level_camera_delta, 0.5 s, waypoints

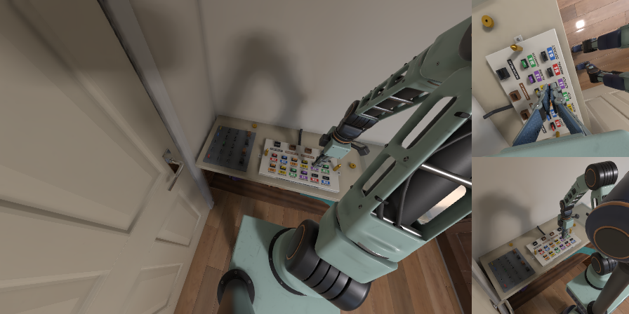R 354 591 342, -1 100 0, -34 0 -94, 3. Base. Camera 701, 0 84 54, 100 0 0

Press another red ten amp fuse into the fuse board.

R520540486500490499497 B500500500
